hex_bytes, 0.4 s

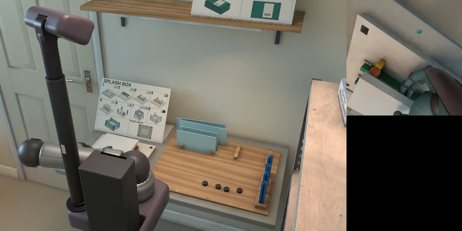R -319 1120 1465, 44 11 89, -4 99 -10, 31, tips 15 24 124, 24 70 125, 6 70 125, -10 40 60, -22 40 55. Base. Camera 1202, 0 53 85, 100 1 0

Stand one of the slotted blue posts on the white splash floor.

80A80A7AE69A7F8829AD28008008008008008008008008008007FE80F809801816800800800
